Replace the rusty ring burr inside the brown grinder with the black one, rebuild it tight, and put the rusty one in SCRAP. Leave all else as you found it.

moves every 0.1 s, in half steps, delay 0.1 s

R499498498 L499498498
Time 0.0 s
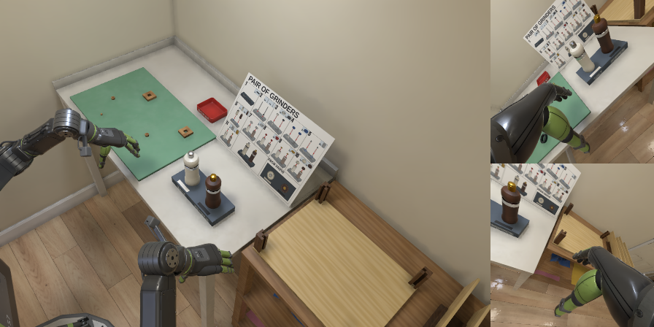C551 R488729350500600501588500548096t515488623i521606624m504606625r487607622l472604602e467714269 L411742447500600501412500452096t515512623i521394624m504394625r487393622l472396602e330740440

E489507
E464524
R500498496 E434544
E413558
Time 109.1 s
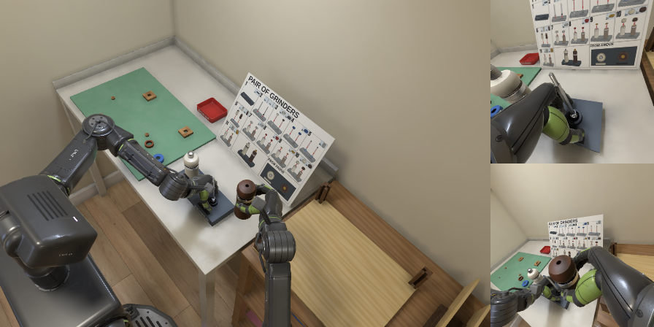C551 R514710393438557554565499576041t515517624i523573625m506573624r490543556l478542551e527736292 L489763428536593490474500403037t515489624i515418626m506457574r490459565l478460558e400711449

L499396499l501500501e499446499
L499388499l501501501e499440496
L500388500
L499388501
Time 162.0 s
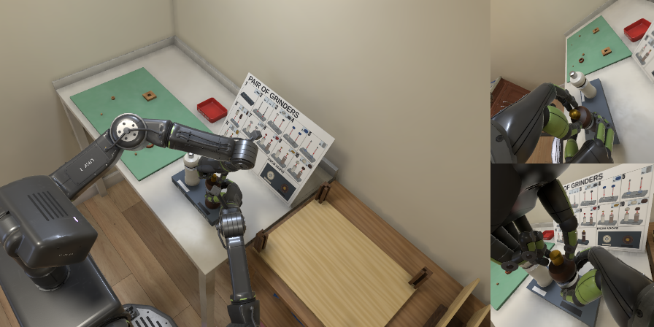C551 R491753427440561552565500576041t516517625i524573625m506573624r490543556l478542551e514754313 L489735427500600500585500447028t515475625i524432626m506432625r490460566l479461560e436678417

L494500500
hold
L497498500
Rt501532491
hold
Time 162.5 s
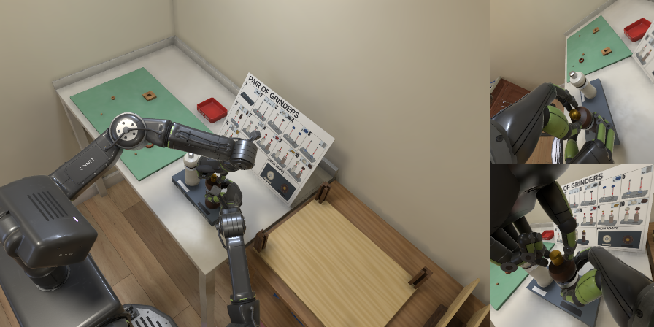C551 R491753427440561552565500576041t515517624i524573625m506573624r490543556l478542551e514754313 L489735427500600500585500447028t515475625i524432626m506432625r490460566l479461560e436678418

Lt500494500i500507500m500505500
L497498497500502500500
L497498497500506500500t500495500i500507499m500505500
L497498500500510500500t500495500i500507499m500505500
L497498500500518500500t500495500i500502500m500505500
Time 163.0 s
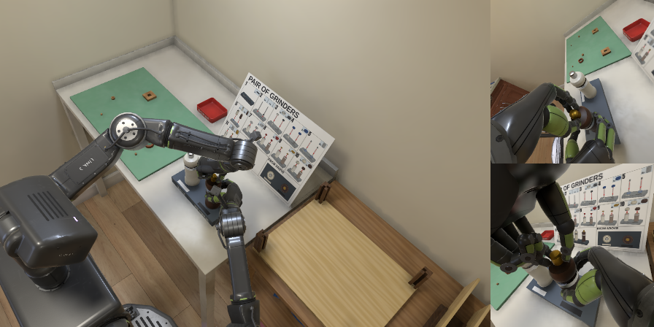C551 R491753427440561552565500576041t515517624i524573625m506573624r490543556l478542551e514754313 L489735427500600500583500445016t515470625i524439626m506438625r490460566l479461560e436678418

L496496499499536501500t500500499m500505500e483482505
L496498499499558501500t500495498i499504499m500501499
L496498499500584500500t500489497i498507498m500503498r500499498l500499498
L496498501500602500500t500486496i498508497m500504497r500500497l501500497e437468538
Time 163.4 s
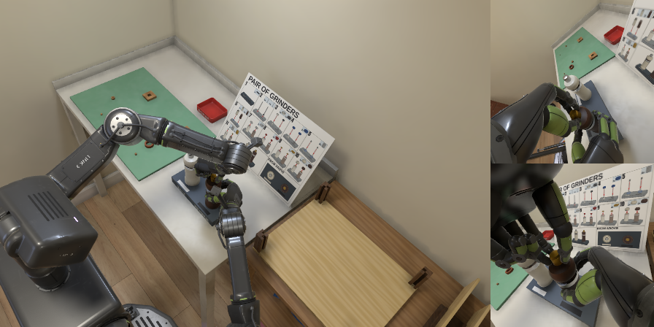C551 R491753427440560552565500576041t515517624i524573625m506573624r490543556l478542551e514754314 L489735427499600500561500420014t516469624i524441626m506440625r490460566l479461559e429673421

L496498501499608501500t500485496m500505498r500500497l501500497
L494498500499610501500t500484495i499508497r500500497l501500497
L496498501500610500500i499509497m500506498r500500497e414498555
L496498501500608500500i498509497m500506497r500500497l500500498
